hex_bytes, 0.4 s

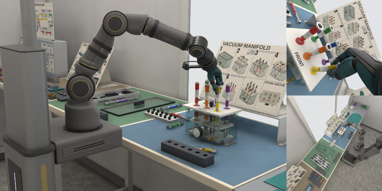R 295 338 1496, 22 97 -12, 59 -3 81, 4, tips 12 27 104, 13 49 105, 6 38 53. Base. Camera 553, 0 23 97, 100 0 0

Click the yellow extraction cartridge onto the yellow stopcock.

80B804816800800800FFF800800800800800800800800800800800800
